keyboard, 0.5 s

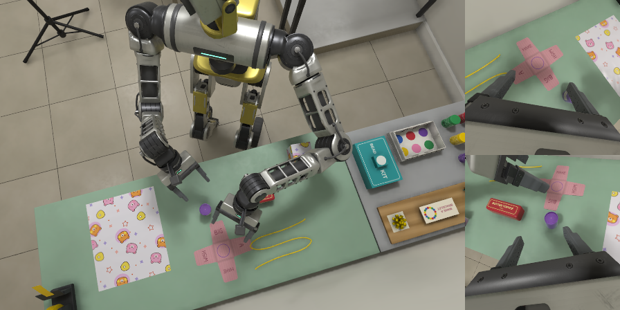R -121 819 80, 44 77 -47, -73 0 -68, 80. L -8 825 -47, -30 79 -54, -87 0 49, 104. Base. Camera 940, 0 97 22, 100 0 0

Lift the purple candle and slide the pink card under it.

R> d1 f29 s32 L> a11 f30 s30
